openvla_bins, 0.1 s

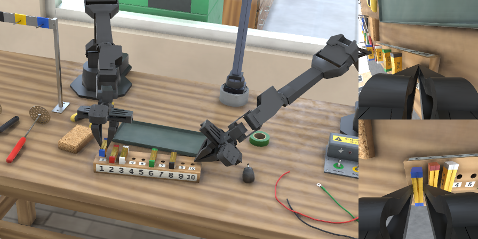R -211 71 1680, -8 94 33, 99 11 -7, 15. L 52 112 1690, -72 54 43, 68 66 31, 0. Camera 998, 4 -86 -51

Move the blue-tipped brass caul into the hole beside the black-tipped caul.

131 120 123 128 127 128 18 128 128 128 128 128 128 0
